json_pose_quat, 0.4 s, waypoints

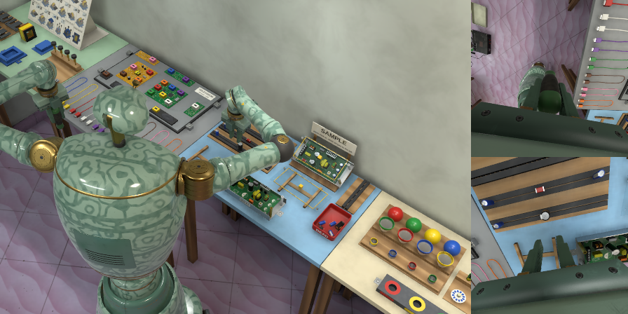R 515 -274 116, 1 0 -100, -46 -89 -1, 26. L 338 358 256, 0 -1 -100, 78 -62 1, 29. Base. Camera -897 -521 1602, 66 11 -75, 20 -98 2
{"right": {"position": [0.515, -0.274, 0.116], "rotation": [0.002, -0.971, 0.238, -0.005], "gripper": 0.026}, "left": {"position": [0.338, 0.358, 0.256], "rotation": [0.005, 0.900, 0.436, -0.002], "gripper": 0.029}, "base": [0.000, 0.000, 0.000]}

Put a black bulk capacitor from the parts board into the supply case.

{"right": {"position": [0.526, -0.276, 0.107], "rotation": [0.002, -0.955, 0.297, -0.005], "gripper": 0.032}, "left": {"position": [0.338, 0.357, 0.257], "gripper": 0.019}}
